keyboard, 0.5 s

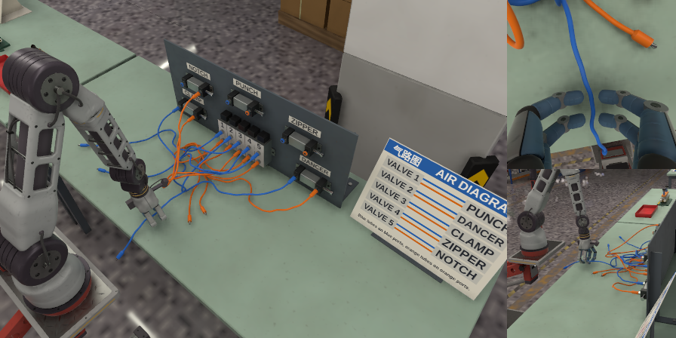R -352 1071 757, 8 99 6, 61 0 -79, 18, tips 18 -17 130, 18 17 131, -18 17 131, -18 -17 130. Base. Camera 1089, -2 74 67, 100 2 0

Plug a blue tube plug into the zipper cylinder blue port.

> x12 thumb 0 6 0 index 0 -7 0 middle 0 -7 0 ring 0 7 0
